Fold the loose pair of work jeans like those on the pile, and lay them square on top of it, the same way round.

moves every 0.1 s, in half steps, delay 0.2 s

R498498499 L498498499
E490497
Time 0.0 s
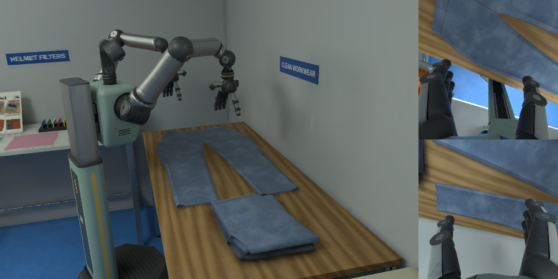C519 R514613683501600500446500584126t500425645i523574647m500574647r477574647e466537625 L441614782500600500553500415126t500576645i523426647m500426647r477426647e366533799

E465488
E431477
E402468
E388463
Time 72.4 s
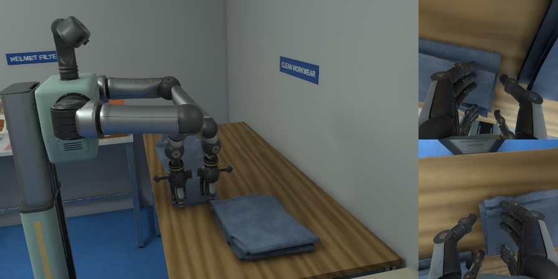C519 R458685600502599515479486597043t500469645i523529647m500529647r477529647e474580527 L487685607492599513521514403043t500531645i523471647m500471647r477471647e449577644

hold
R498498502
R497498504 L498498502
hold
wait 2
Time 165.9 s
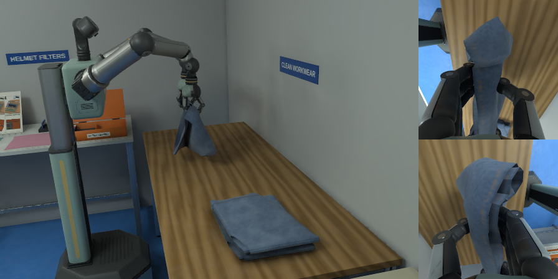C519 R469621704495600499402495481016t500468644i523499646m500502647r477498646e424531650 L461621745495600499598505519013t500514643i523485646m500483646r477483646e405532791

hold
hold
hold
hold
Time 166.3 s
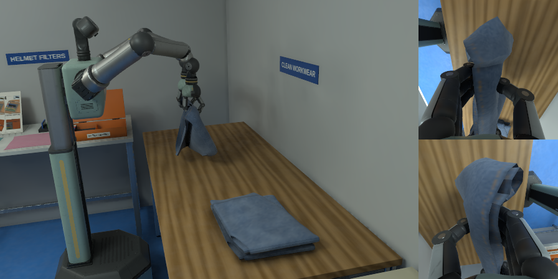C519 R469621704495600499402495481016t500468644i523499646m500502647r477498646e424531650 L461621745495600499598505519013t500514643i523485646m500483646r477483646e405532791

hold
hold
hold
hold
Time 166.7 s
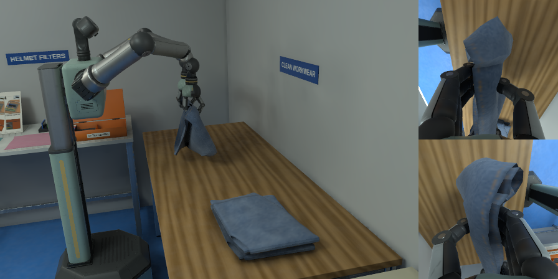C519 R469621704495600499402495481016t500468644i523499646m500502647r477498646e424531650 L461621745495600499598505519013t500514643i523485646m500483646r477483646e405532791

hold
hold
hold
hold
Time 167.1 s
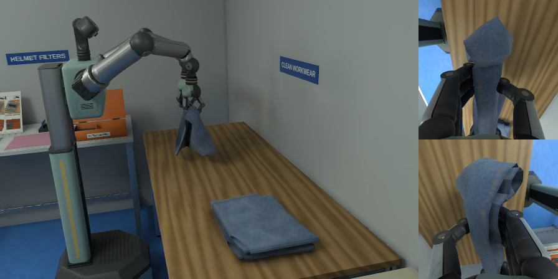C519 R469621704495600499402495481016t500468644i523499646m500502647r477498646e424531650 L461621745495600499598505519013t500514643i523485646m500483646r477483646e405532791

hold
hold
hold
hold
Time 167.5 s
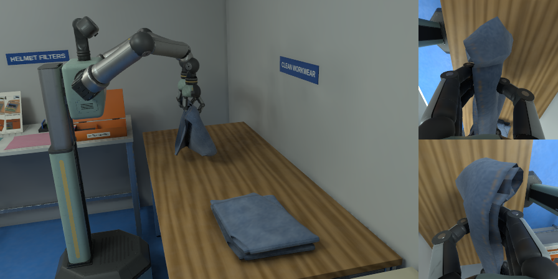C519 R469621704495600499402495481016t500468644i523499646m500502647r477498646e424531650 L461621745495600499598505519013t500514643i523485646m500483646r477483646e405532791

R496484501500500500500 L493486505
R491472502 L489474504
R487458502e487472514 L485458503500500502500
R481448502498500502500e478460518 L481448504e482468486
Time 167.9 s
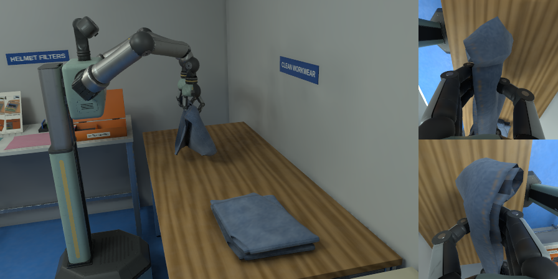C519 R469619704494600499402494481016t500468644i523499646m500502647r477498646e424530650 L461619745495600499598505519013t500514643i523485646m500483646r477483646e404531792

R477444501e478462518 L477448503500500502500e476462487
R475450503500502502500e479466514 L473452505500498502500
R475458503499502504500e477466514 L473460505499498504500
R475466503e481474512 L473468505
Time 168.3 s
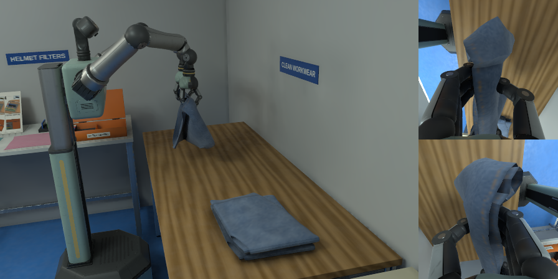C519 R466610704493600499402493480016t500468644i523499646m500502647r477498645e420524651 L457610745493600499598507519013t500514643i523485646m500483646r477483646e400525791

R471476502498500502500 L471478504499500504500
R469482502499500504500 L469482504
R465482503499500504500 L465484503501500504500e484482507
R463484503 L461486502499500504500e482478507
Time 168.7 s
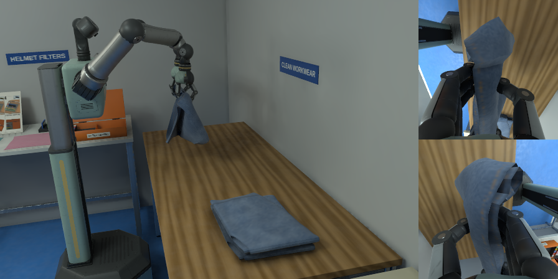C519 R459604704490600498402490480016t500468644i523499646m500502647r477498645e415518651 L451604745491600498598509520013t500514643i523485646m500483646r477483646e396520793

R457486501497500504500 L456488503499500504500e485484515
R455488501t500522494e484486497 L454490505499500504500
R454488503499502504500e478480496 L452490505499500504500
R451488502499502504500e481486492 L451490502499500504500
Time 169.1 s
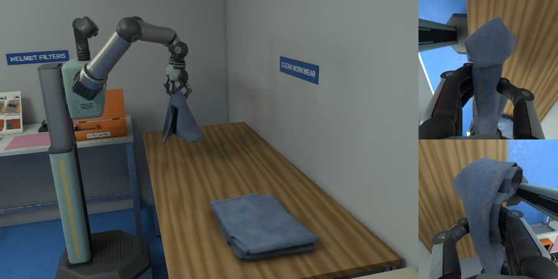C519 R452602704488599497403488480016t500468644i523499646m500502647r477498645e413517649 L444602745488599498597512520013t500514643i523485646m500483646r477483646e393517796

R447490501499500504500m500486493e484492487 L446490503499500504500
R445490501499500504500 L444490503499500506500
R441490500499502504500 L440492502
R439492500499502504500 L438492502499500504500
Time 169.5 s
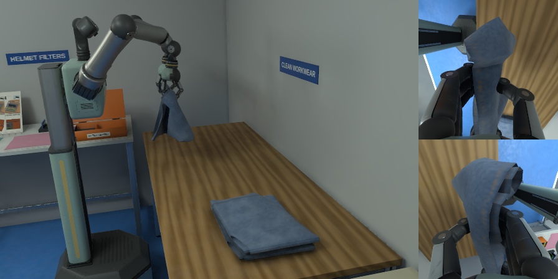C519 R440600705485599497403485480016t500469644i523499646m500502647r477498646e407514645 L432600745485599497597515520013t500514643i523485646m500483646r477483646e390515803

R436492501499500504500 L436494503499500506500
R433494501499500504500 L434494503
R430494502497502505500 L430496502499500504500
R431494500e487498485 L430496502499500506500
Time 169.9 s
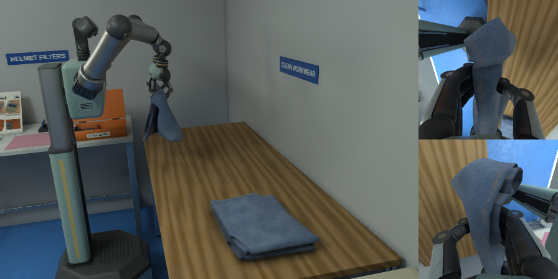C519 R427599704483598497404482480016t500469644i523499646m500502647r477498646e405514640 L419599745483598497596518519013t500514643i523485646m500483646r477483646e388515811

R441496500499500504500e487498485 L440496502
R455496501 L456496503
R475496501 L475498501
R492498500
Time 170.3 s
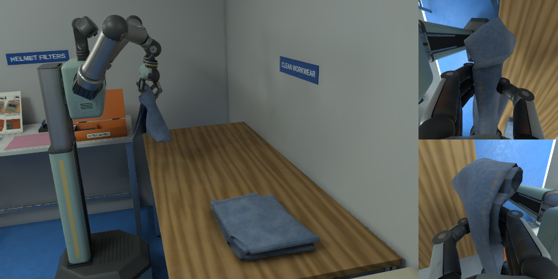C519 R416599704480598496404480481016t500469644i523499646m500502647r477498646e402514637 L408599745481598496596520519013t500514643i523485646m500483646r477483646e387516815

hold
hold
hold
hold
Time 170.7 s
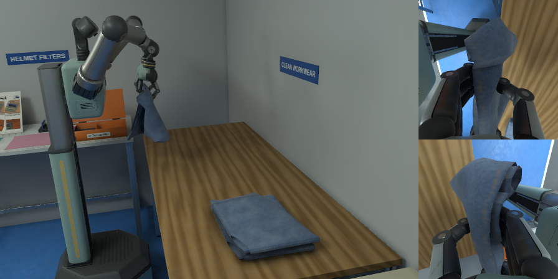C519 R414599704480598496404479481016t500469644i523499646m500502647r477498646e402515636 L406599745480598496596520519013t500514643i523485646m500483646r477483646e387516817

hold
hold
hold
hold
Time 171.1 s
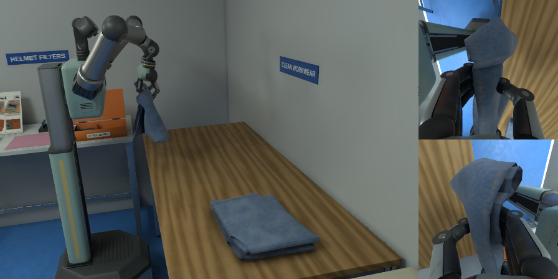C519 R414599704480598496404479481016t500469644i523499646m500502647r477498646e402515636 L406599745480598496596520519013t500514643i523486646m500483646r477483646e387516817

hold
hold
hold
hold
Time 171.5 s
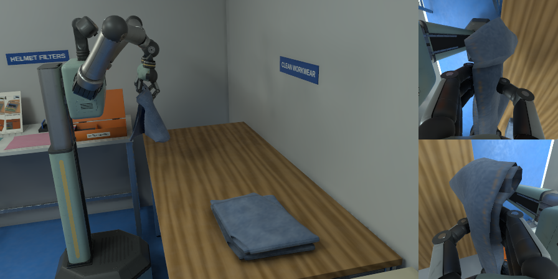C519 R414599704480598496404479481016t500469644i523499646m500502647r477498646e402515636 L406599745480598496596520519013t500514643i523486646m500483646r477483646e387516817

hold
hold
hold
hold
